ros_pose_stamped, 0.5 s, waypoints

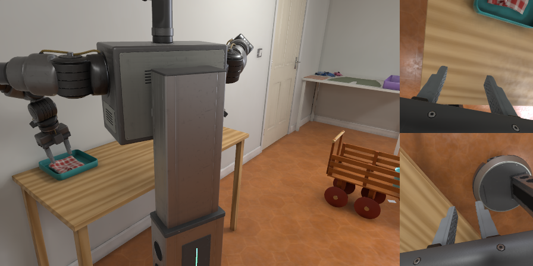R 285 -318 163, 0 6 -100, -100 4 0, 30. L 385 298 180, 13 -17 -98, 33 -92 21, 60. Base. Camera -788 381 692, 79 -49 -36, -52 -85 3
right_pose: {position: {x: 0.2847, y: -0.3178, z: 0.1626}, orientation: {x: -0.694, y: 0.720, z: 0.023, w: 0.023}}
right_gripper: {position: 0.0300}
left_pose: {position: {x: 0.3846, y: 0.2983, z: 0.1795}, orientation: {x: 0.978, y: 0.175, z: 0.049, w: 0.098}}
left_gripper: {position: 0.0603}
base: {forward: 0.0000, left: 0.0000, turn_left: 0.000}

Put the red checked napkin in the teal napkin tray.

right_pose: {position: {x: 0.2848, y: -0.3178, z: 0.1625}, orientation: {x: -0.694, y: 0.720, z: 0.023, w: 0.023}}
left_pose: {position: {x: 0.3808, y: 0.2990, z: 0.1795}, orientation: {x: 0.978, y: 0.175, z: 0.048, w: 0.098}}
